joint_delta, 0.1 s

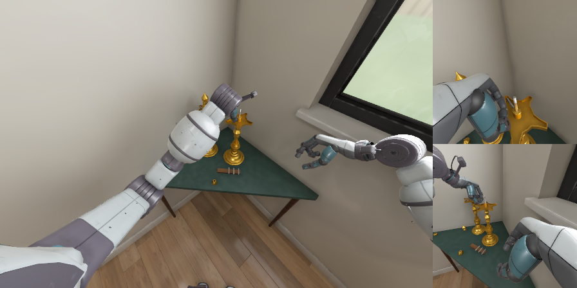R joints 9 57 3 122 78 -63 22, 529 -302 308, -11 49 -87, 97 22 1, 19, tips 22 30 153, 23 85 154, 9 54 92. L joints 49 12 -36 107 4 -95 70, 743 -13 330, 20 -30 -93, -90 -43 -5, 0, tips 24 -48 133, 27 -67 135, 9 -56 79. Torso joints 547. Base. Head 6 48. Camera 136 8 804, 66 7 -74, 10 -100 0

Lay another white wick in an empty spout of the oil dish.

R499499499499500500499501t500500500i500500500m500500499 L499500499499500499502500t501494497i501506497m500500500 B500500500 E500500
